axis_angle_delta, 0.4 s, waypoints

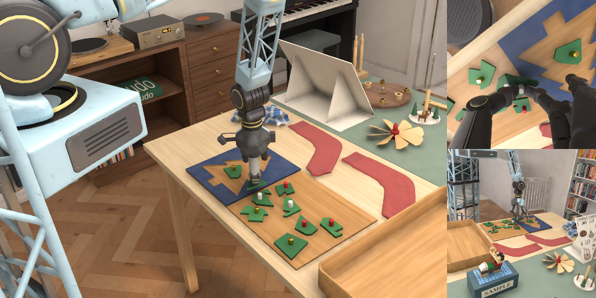R 659 10 80, 4 3 -100, 83 55 5, 7, tips 0 -16 174, 30 95 176, 0 14 177, -30 99 175. Camera -253 -632 861, 66 55 -52, 59 -80 -9

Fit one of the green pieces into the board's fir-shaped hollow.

position: -0.6 5.9 -0.3; rotation: 0.01 -0.01 1.00 36.4; gripper: 0.0; thumb: 0.0 2.4 -1.2; index: 0.0 0.0 0.0; middle: 0.0 -3.7 -2.1; ring: 0.0 0.0 0.0
